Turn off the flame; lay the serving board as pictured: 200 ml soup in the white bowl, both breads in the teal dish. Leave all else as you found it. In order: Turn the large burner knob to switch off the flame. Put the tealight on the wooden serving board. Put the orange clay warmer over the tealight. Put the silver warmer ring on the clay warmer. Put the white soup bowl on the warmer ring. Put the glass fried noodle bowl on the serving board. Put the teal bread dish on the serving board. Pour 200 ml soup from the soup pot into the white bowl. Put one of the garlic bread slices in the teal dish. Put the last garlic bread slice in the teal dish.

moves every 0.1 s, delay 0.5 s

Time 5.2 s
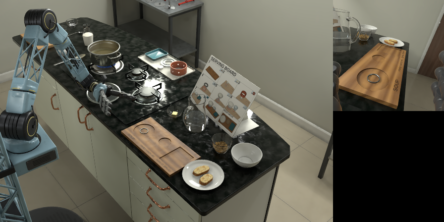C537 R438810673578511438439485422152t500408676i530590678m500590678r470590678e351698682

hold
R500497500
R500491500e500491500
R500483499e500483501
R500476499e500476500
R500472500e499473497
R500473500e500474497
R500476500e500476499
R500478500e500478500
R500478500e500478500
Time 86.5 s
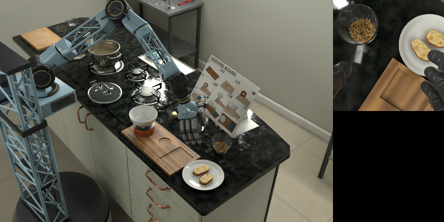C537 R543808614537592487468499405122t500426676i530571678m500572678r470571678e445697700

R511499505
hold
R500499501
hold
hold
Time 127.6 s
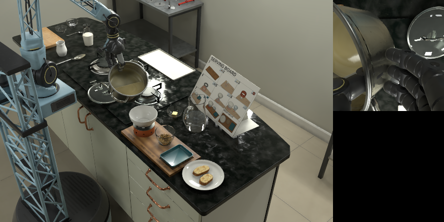C537 R433776710502600504443498582004t500480675i530504677m500507678r470502675e349636670

hold
R500497499496500497500
R500496499495500497500
R500496500495500497500
hold
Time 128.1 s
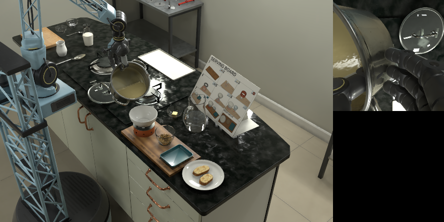C537 R436772706493598516444482581003t500479675i530502676m500506677r470502675e350636672

R500497500496500498500t500521491r500498499
R500497499496500498500
hold
hold
hold
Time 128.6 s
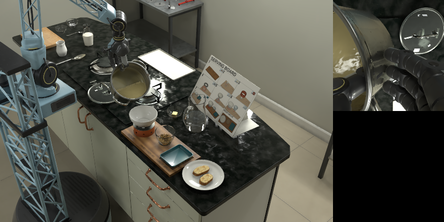C537 R436772706494599515443484581003t500479675i530501676m500506677r470501674e350636671

hold
hold
R499498499
hold
hold
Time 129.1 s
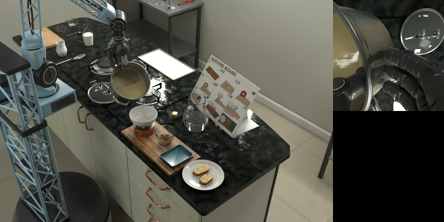C537 R436773706494599514443485581003t500479675i530501676m500506677r470501675e350636672

hold
hold
hold
hold
hold
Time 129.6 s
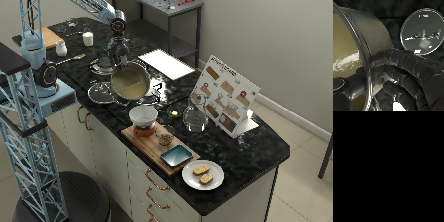C537 R436773706494599514443485581003t500479675i530501676m500506677r470502675e350636672

hold
hold
hold
hold
hold
